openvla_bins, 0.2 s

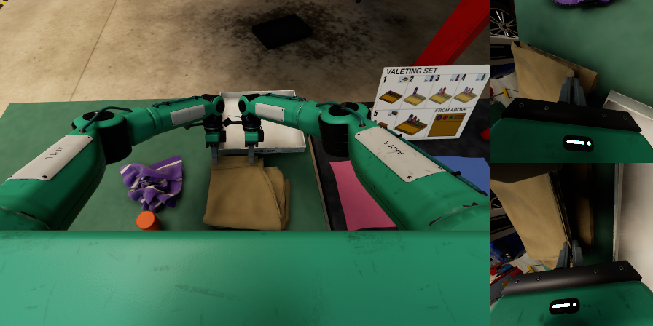R 24 -14 877, 0 90 44, 0 -44 90, 6. L -113 -12 874, 1 90 43, -2 -43 90, 5. Base. Head 0 60. Camera 1602, 0 -49 -87

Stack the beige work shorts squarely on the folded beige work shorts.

128 128 129 128 126 127 11 128 128 128 128 128 128 8 128 128 128 128 128
